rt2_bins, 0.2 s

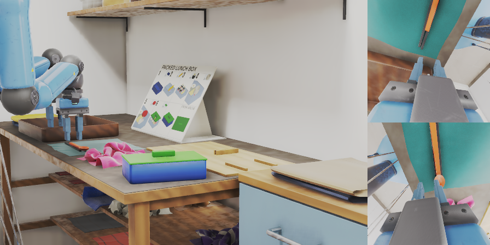R 334 3 54, 0 0 -100, 100 -9 0, 28. L 353 195 74, 1 -4 -100, -100 -6 -1, 30. Base. Camera -421 -1776 344, 55 83 -13, 83 -55 -1

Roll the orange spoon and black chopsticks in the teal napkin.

0 121 117 126 128 128 128 178 121 116 120 134 129 107 181 128 128 128
